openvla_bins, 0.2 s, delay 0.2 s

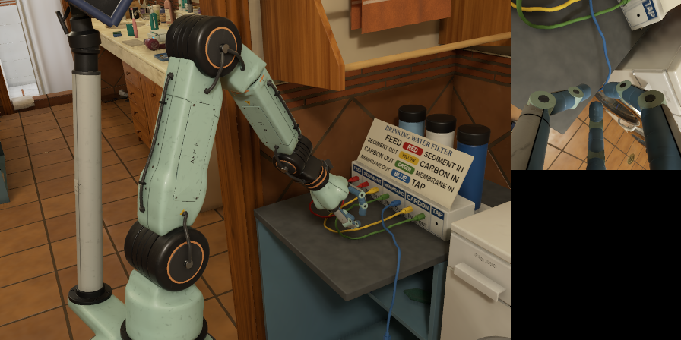R 244 116 1238, 64 60 47, 62 -5 -78, 18, tips 0 -15 147, 17 10 147, -14 8 147. Base. Camera 1487, -7 -91 -41

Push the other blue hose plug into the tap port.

128 128 127 127 127 129 32 128 128 128 128 128 128 128 128 128 128 128 128
